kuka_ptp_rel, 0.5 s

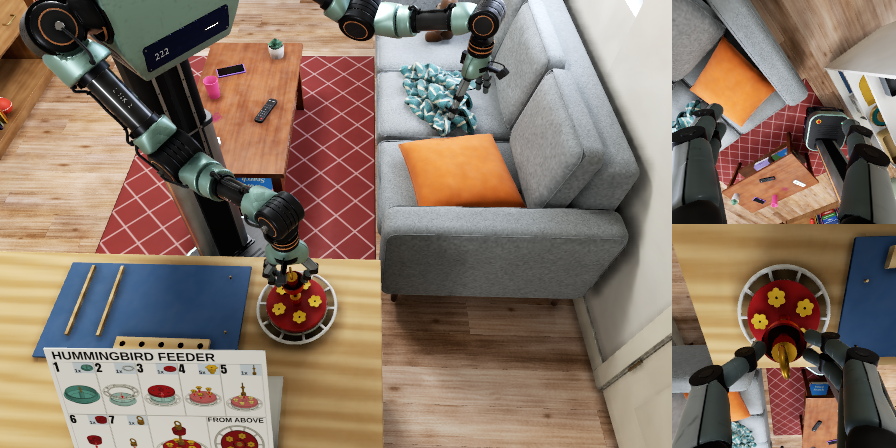R joints 30 -10 73 -10 -103 141, 583 -171 168, -1 0 -100, -75 -66 1, 40, tips 0 -28 146, 12 30 148, -12 29 147. L joints 45 30 59 22 -106 75, 599 484 276, 0 0 -100, 0 -100 0, 126, tips 0 75 145, 12 -74 147, -12 -74 147. Torso joints 932. Base. Camera 1045 -491 1111, -42 43 -80, 74 67 -3

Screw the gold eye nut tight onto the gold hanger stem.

R: PTP_REL {A1 -0.03, A2 -0.11, A3 0.46, A4 -0.05, A5 -0.55, A6 -28.43}
R: GRIP(37.7)
R: SET_index({index_x 0.0, index_y -3.5, index_z -1.0})
L: PTP_REL {A1 0.07, A2 0.00, A3 -0.10, A4 -0.03, A5 0.02, A6 -0.05}
